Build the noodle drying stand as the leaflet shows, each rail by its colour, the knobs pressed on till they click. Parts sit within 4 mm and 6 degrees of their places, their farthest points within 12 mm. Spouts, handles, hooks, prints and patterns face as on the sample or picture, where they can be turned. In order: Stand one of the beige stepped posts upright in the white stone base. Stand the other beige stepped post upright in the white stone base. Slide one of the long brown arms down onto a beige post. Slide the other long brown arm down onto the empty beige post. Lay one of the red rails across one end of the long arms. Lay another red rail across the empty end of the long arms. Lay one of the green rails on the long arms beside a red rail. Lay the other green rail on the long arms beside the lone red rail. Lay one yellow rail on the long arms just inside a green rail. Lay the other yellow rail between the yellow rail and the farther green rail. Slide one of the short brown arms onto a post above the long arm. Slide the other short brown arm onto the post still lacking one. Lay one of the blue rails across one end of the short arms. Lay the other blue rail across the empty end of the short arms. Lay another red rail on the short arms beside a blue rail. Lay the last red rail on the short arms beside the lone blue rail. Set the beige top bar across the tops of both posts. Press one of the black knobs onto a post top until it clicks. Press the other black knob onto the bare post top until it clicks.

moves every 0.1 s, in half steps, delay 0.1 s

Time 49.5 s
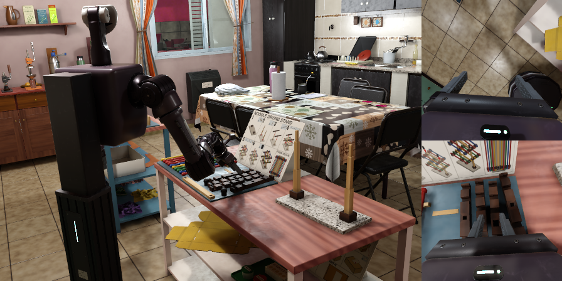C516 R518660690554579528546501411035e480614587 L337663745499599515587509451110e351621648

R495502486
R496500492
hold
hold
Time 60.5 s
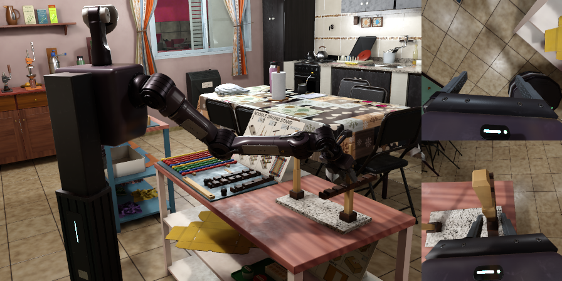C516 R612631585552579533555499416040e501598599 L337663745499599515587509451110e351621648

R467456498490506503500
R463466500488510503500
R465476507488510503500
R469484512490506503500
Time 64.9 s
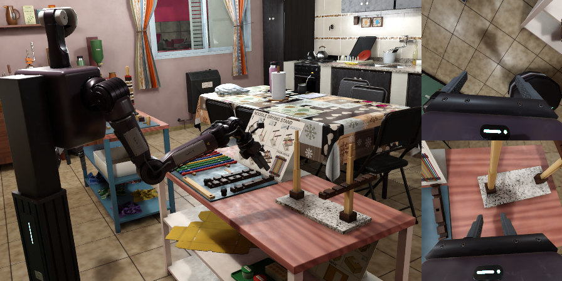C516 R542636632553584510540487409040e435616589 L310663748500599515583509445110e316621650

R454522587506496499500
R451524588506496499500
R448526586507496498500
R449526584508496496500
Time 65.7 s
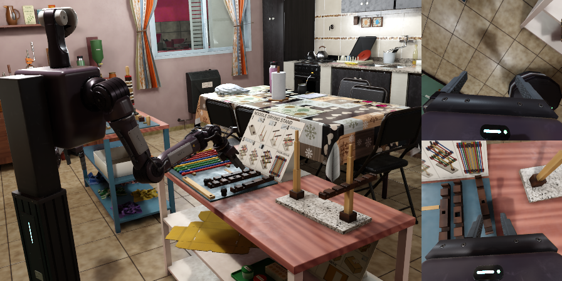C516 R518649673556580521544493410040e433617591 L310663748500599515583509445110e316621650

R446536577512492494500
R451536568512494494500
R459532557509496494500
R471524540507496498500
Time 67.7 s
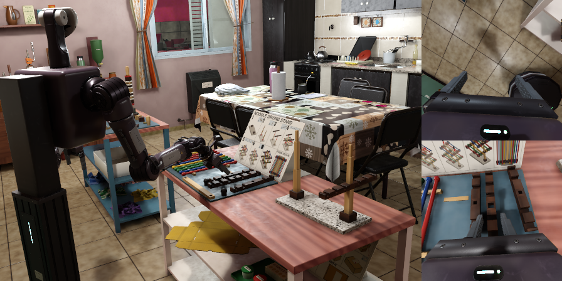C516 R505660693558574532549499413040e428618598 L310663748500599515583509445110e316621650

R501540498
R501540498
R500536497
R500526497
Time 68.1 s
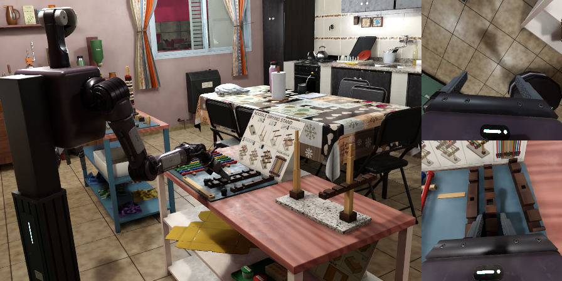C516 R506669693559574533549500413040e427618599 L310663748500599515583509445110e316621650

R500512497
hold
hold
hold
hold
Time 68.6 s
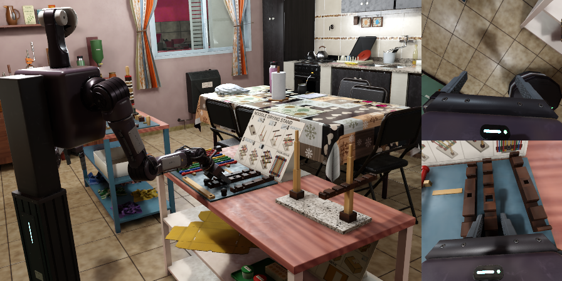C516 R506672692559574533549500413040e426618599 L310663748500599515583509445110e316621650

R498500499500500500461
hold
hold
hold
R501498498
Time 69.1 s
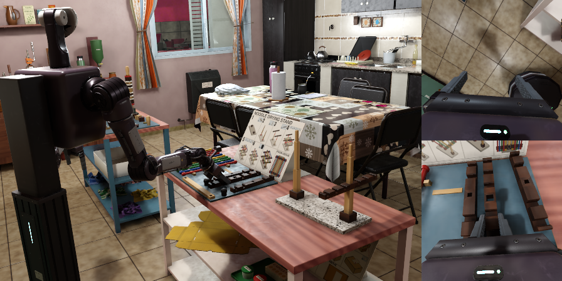C516 R505673693559574533549500413028e426618599 L310663748500599515583509445110e316621650

hold
R500488497
R500472497
R505448496
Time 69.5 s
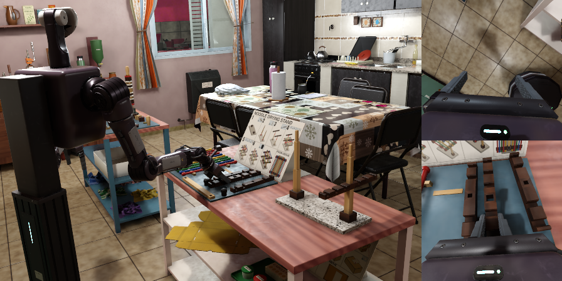C516 R505671692558574533549500413028e426618599 L310663748500599515583509445110e316621650

R512426494501498498500
R527412487505498496500
R547410480508496493500
R564414470510496490500
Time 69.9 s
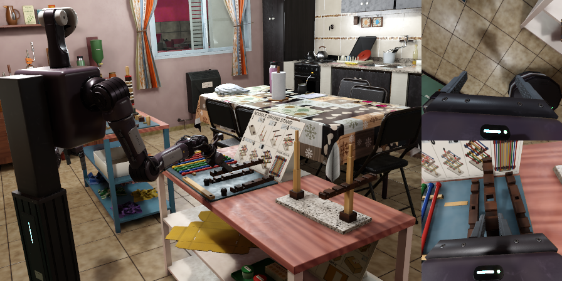C516 R510655691559572535550501413027e428618597 L310663748500599515583509445110e316621650

R570422465511496488500
R571432460510494490500
R571436457507494490500
R567438455507496490500
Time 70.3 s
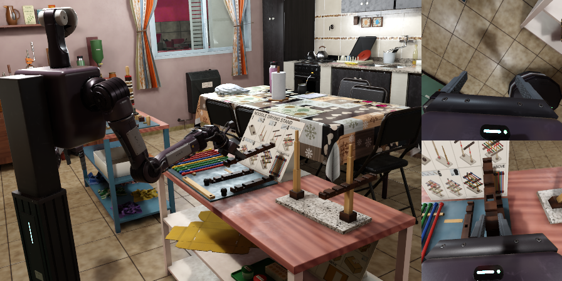C516 R526638683563565543554503416027e430618594 L310663748500599515583509445110e316621650

R566440454506498492500
R565440451505498494500
R565436448
R561436443501498498500
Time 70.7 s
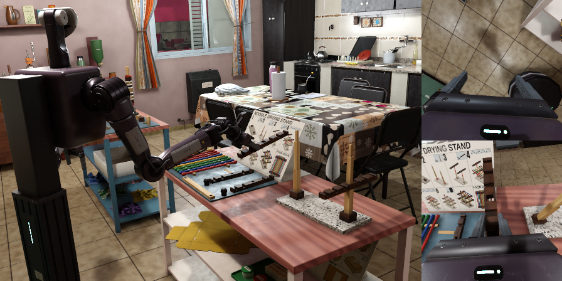C516 R541625673565560546556504417027e433616596 L310663748500599515583509445110e316621650

R558434441
R556432437497500500500
R554432433495500504500
R551432431494502505500
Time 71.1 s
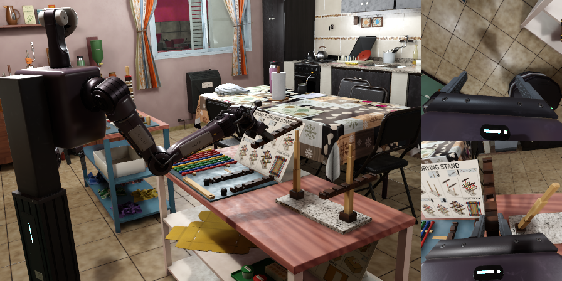C516 R554611659564561546557503418027e441612602 L310663748500599515583509445110e316621650

R546434427492502507500
R540440425491502509500
R533454425489502512500
R524470436489502512500
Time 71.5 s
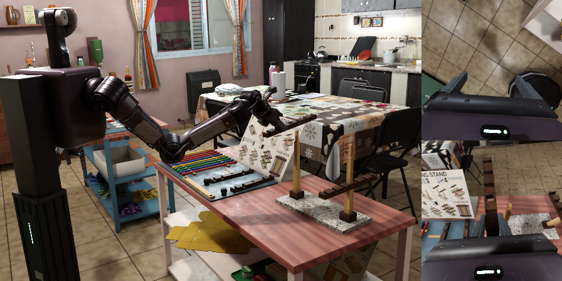C516 R564598643560568542556501417027e453603608 L310663748500599515583509445110e316621650

R515484452491502509500
R505494469495502506500
R501498481
R500498490
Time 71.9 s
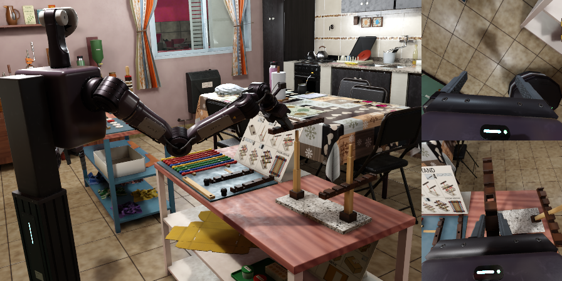C516 R568595634556574537555501416027e460596608 L310663748500599515583509445110e316621650

R498498496498500499500
hold
hold
R497496500
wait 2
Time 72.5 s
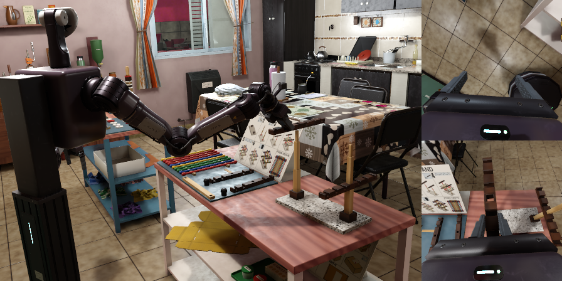C516 R568595633556574536555500416027e460596607 L310663748500599515583509445110e316621650

hold
hold
R496496499
R494494501
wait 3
R494510498
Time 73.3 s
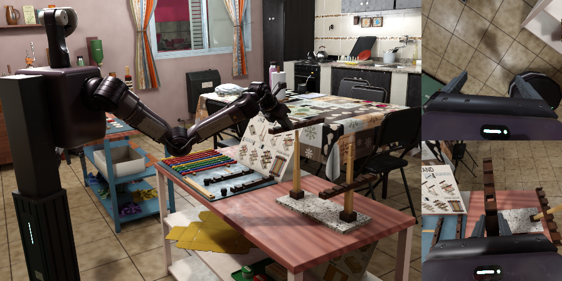C516 R568595633556574536555500416027e460596607 L310663748500599515583509445110e316621650

R493524500503500500500
R494540501
R496548499
R497544498
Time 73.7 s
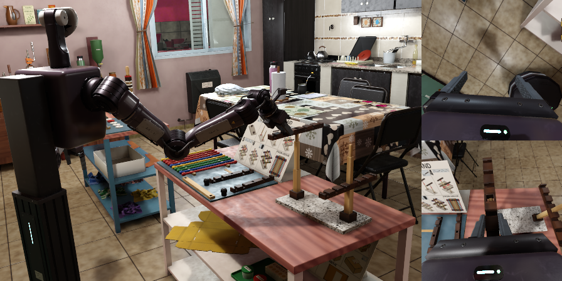C516 R567602633556574537555501416027e458599606 L310663748500599515583509445110e316621650

R498534499
R498526499
R497524498
R496534499
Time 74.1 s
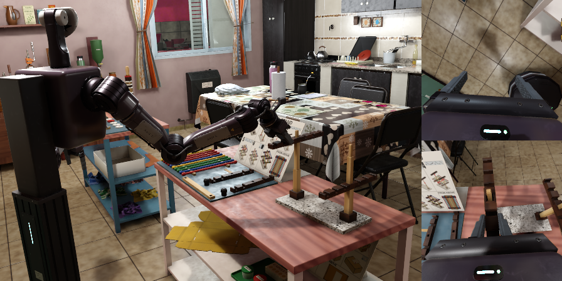C516 R567610633556574537555501416027e455602603 L310663748500599515583509445110e316621650

R496550499
R498560499
R498564499
R497564498
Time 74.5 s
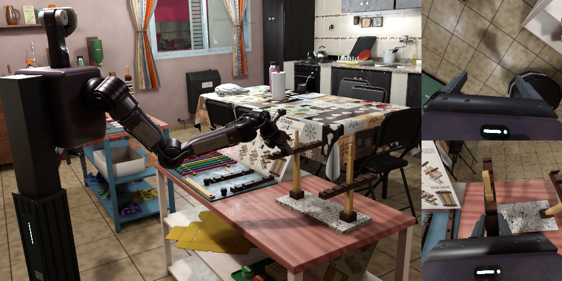C516 R567622633556574537555501416027e453605600 L310663748500599515583509445110e316621650

R497562498
R498552499
R498540499
R497526498
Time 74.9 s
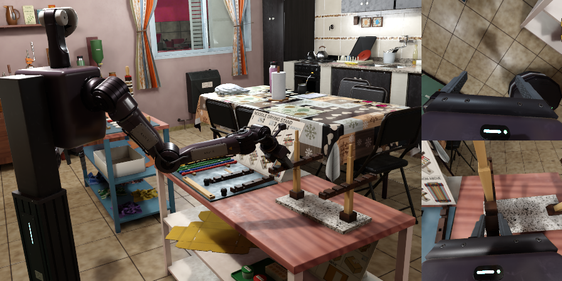C516 R567636633556574537555501416027e450608596 L310663748500599515583509445110e316621650

R497516498
R496508499
hold
R497500500
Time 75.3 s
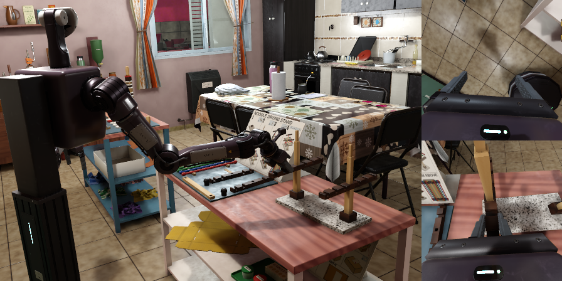C516 R567639633557573537555500416027e449608595 L310663748500599515583509445110e316621650

R497500500499500502500
hold
R498500499499500502510
R498500499499500502509
hold
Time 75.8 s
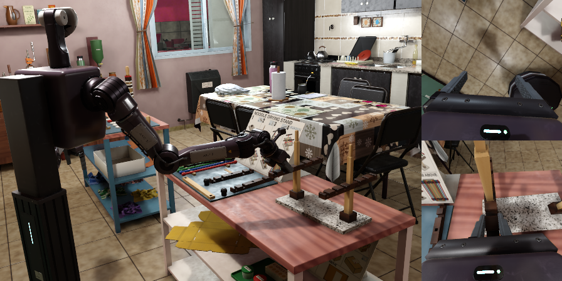C516 R567639633557574537554500416027e449608595 L310663748500599515583509445110e316621650

hold
R498494499
R497480498
R496464499
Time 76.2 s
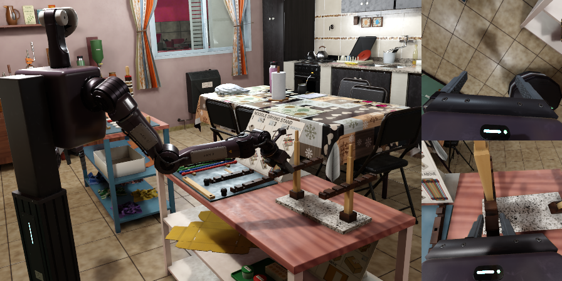C516 R567640633556574537554500416036e450608595 L310663748500599515583509445110e316621650

R494454501
R490450503
R474452516498504506500
R452460532495508511500
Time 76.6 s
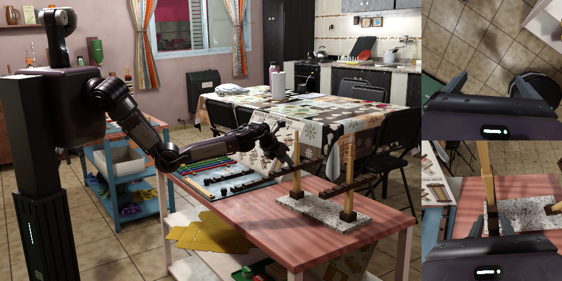C516 R566631633556574536554500416036e450608597 L310663748500599515583509445110e316621650

R430480545491510513500
R413504551491510516500
R413516548493510517500
R422520542491510516500
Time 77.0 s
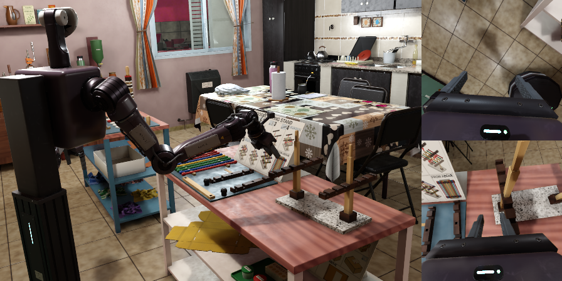C516 R550627644550582527547501412036e442612599 L310663748500599515583509445110e316621650

R439518532495506511500
R460512521498504506500
R481506509
R494500501
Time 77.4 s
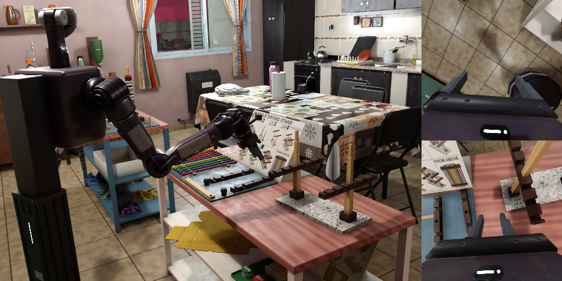C516 R539631650545587522543500410036e439613598 L310663748500599515583509445110e316621650

hold
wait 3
R500498500
hold
hold
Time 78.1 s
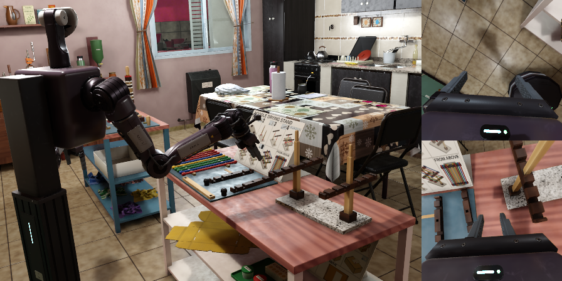C516 R538631650545587522543501410036e439613598 L310663748500599515583509445110e316621650

hold
B502500502
B510499506
R500500500 B520498513
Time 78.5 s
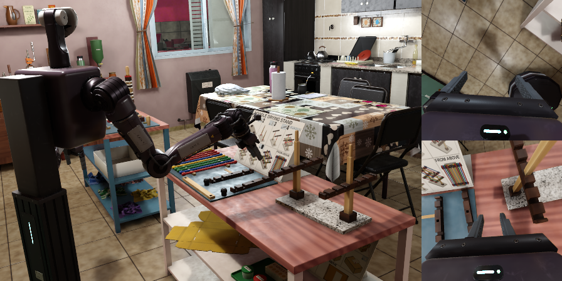C516 R538631651545587522543501410036e439613598 L310663748500599515583509445110e316621650

B530498520
B538497525
B544497529
B547497532
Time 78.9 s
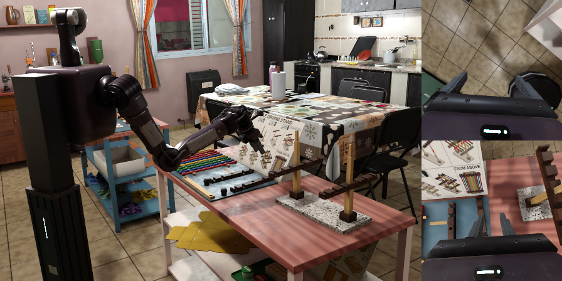C516 R544631675543587525549501413036e448613613 L309663757499599515587509451110e321621658

R496496495500500500500 B548497533
R495496496 B547497532
B544497530
B539497526
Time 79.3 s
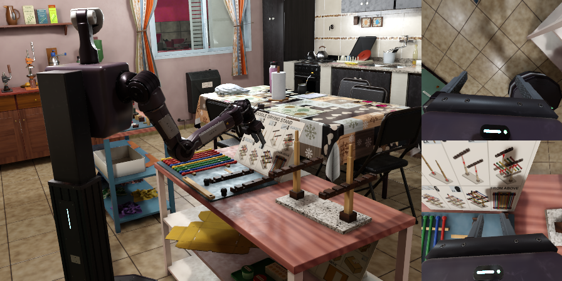C516 R548631711540587529558501418036e458613640 L307663769497599515591509460110e329621672

B532498522
B523498516
B513499509
hold
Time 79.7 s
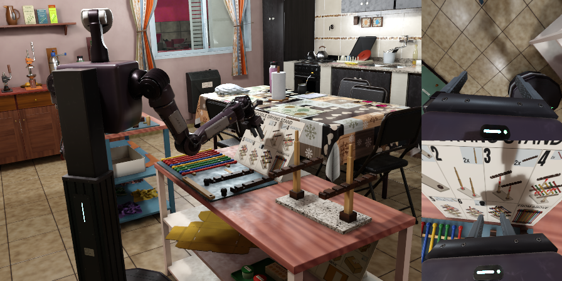C516 R549631734538587531563500422036e464613659 L305664776496599514593509465110e333621681

hold
hold
hold
hold
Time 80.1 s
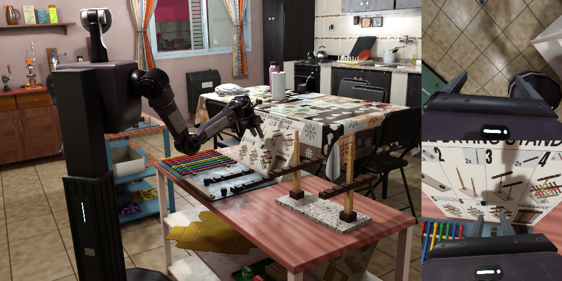C516 R549631733538587532563501422036e465613660 L304663775496599515593509465110e333621682

hold
hold
hold
hold
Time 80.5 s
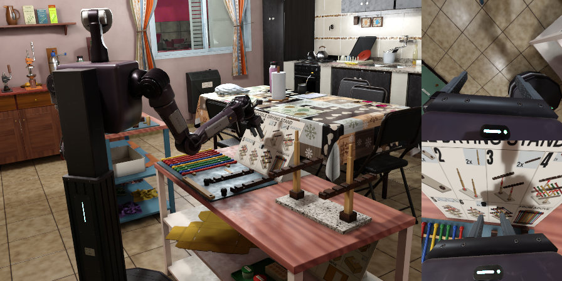C516 R549631734538587532563501422036e465613660 L304663776496599515593509465110e333621682

hold
R483506503499502502484
R466514505496504505500
R446524510495504506500
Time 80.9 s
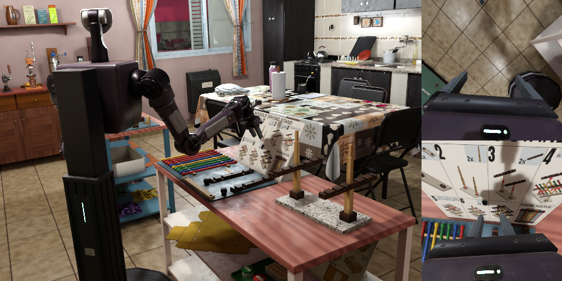C516 R547632734538587531562501422036e464614660 L304663776496599515593509465110e333621682

R425532515493506510500
R411538517492508511500
R405542515491510513500
R403544514492510514500
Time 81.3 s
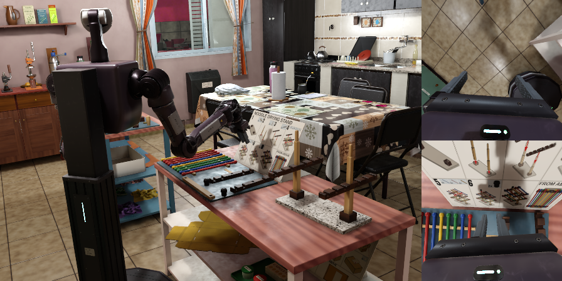C516 R530640738532592524558501418020e461616656 L304663776496599515593509465110e333621682

R403546514493508512500
R405548512492508511500
R407548512492508511500
R419548510493508510500
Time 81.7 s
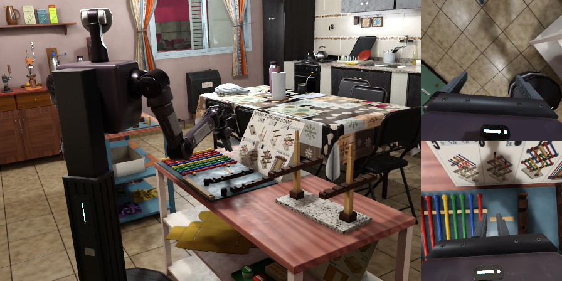C516 R506652741524596515551500414020e456618653 L304663776496599515593509465110e333621682

R434544506494506508500
R453534503498504506500
R469522502499502504500
R482514501
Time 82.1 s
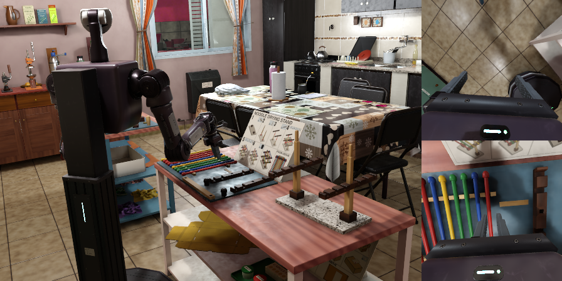C516 R495659743521597511548500412020e454618652 L304663776496599515593509465110e333621682

R490506500
hold
hold
hold
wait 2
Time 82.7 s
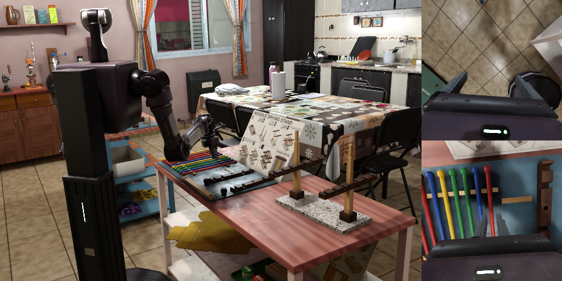C516 R493661743520597511548500412020e453619652 L304663776496599515593509465110e333621682

R498514499
R497530500
R497540500
R498542499
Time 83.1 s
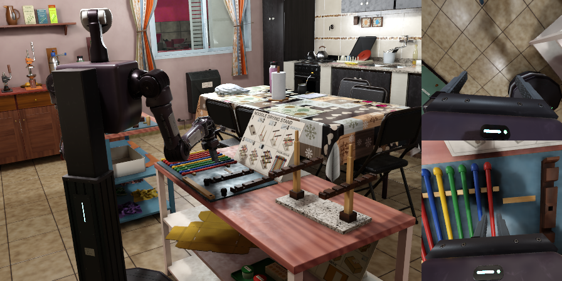C516 R493665743520597511548500412020e453619652 L304663776496599515593509465110e333621682

R500536497
R500526497
hold
R500502497
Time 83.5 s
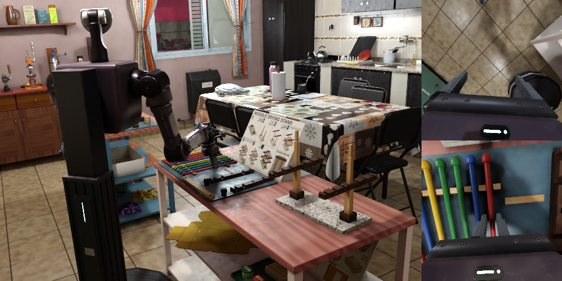C516 R493673743520597511548500412020e453619651 L304663776496599515593509465110e333621682

R500500500
hold
hold
R500498497
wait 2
R501498498499500502480
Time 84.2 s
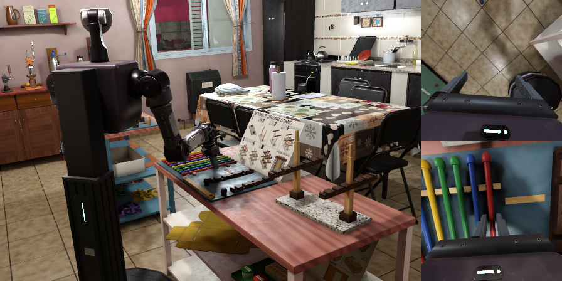C516 R493673743520597511548500412020e453619651 L304663776496599515593509465110e333621682

hold
hold
hold
hold
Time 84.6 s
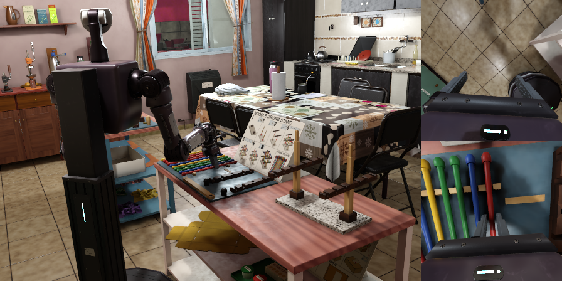C516 R493673743519598510548500412020e453619652 L304663776496599515593509465110e333621682

hold
R498496499
R498484499
R502466497
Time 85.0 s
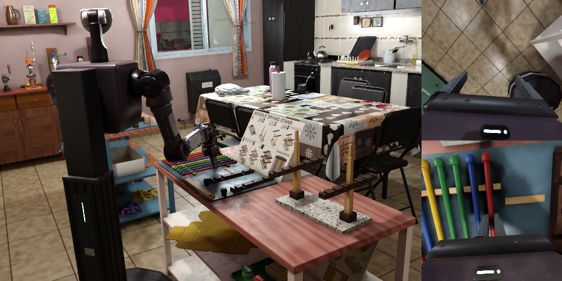C516 R493673743519598510548500412011e453619652 L304663776496599515593509465110e333621682

R510442493503502500500
R521424488504506498500
R541418478505510496500
R558422468509514494500
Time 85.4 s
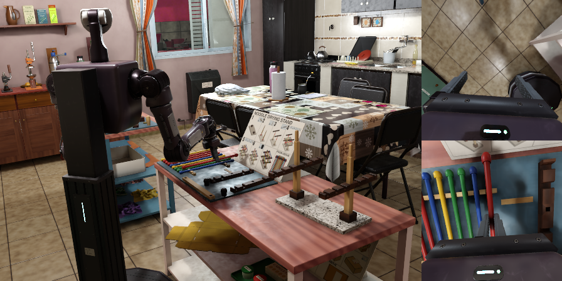C516 R495661742520597512546501411011e453619651 L304663776496599515593509465110e333621682

R568430461512518494500
R575436458510518493500
R579442456510520493500
R583448454510522493500
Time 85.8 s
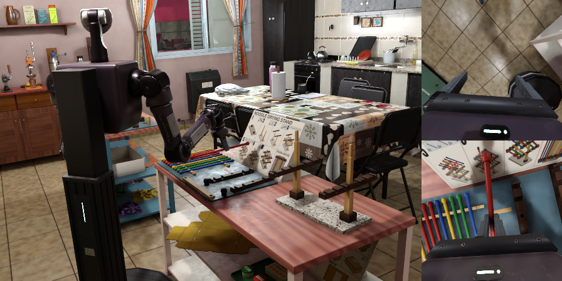C516 R510645734526595516535506407011e455619649 L304663776496599515593509465110e333621682

R584452452509522491500
R585454451509522491500
R587460449509522491500
R587464449508522493500
